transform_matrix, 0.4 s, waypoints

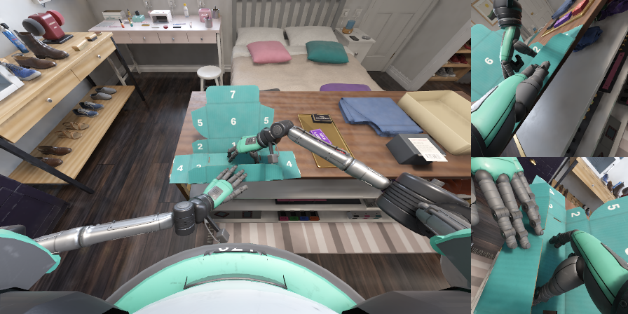R 459 -37 835, 3 2 -100, 18 98 2, 96, tips 16 -10 124, 24 106 124, 6 106 125, -10 40 66, -22 39 60. L 317 22 812, 24 -17 -96, -77 56 -29, 28, tips 56 -104 74, 27 -143 97, 7 -151 105, -21 -149 91, -40 -123 85. Base. Head 0 52. Camera 94 0 1373, 58 0 -81, 0 -100 0
right matrix: -0.983 0.181 0.025 0.459 0.182 0.983 0.019 -0.037 -0.022 0.024 -0.999 0.835; gripper: 0.096; thumb: 0.016 -0.010 0.124; index: 0.024 0.106 0.124; middle: 0.006 0.106 0.125; ring: -0.010 0.040 0.066; little: -0.022 0.039 0.060
left matrix: -0.588 -0.773 0.237 0.317 -0.809 0.563 -0.171 0.022 -0.001 -0.292 -0.956 0.812; gripper: 0.028; thumb: 0.056 -0.104 0.074; index: 0.027 -0.143 0.097; middle: 0.007 -0.151 0.105; ring: -0.021 -0.149 0.091; little: -0.040 -0.123 0.085
base: 0.000 0.000 0.000
head: -0.001 0.900

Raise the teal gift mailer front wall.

right matrix: -0.986 0.167 0.012 0.456 0.167 0.986 -0.003 -0.040 -0.012 -0.001 -1.000 0.826; gripper: 0.087; thumb: 0.016 -0.009 0.124; middle: 0.008 0.097 0.127; little: -0.020 0.039 0.060
left matrix: -0.580 -0.766 0.276 0.309 -0.814 0.547 -0.192 0.020 -0.003 -0.336 -0.942 0.816; gripper: 0.029; thumb: 0.056 -0.103 0.074; middle: 0.002 -0.155 0.099; ring: -0.017 -0.145 0.098; little: -0.040 -0.122 0.086
head: 0.004 0.898
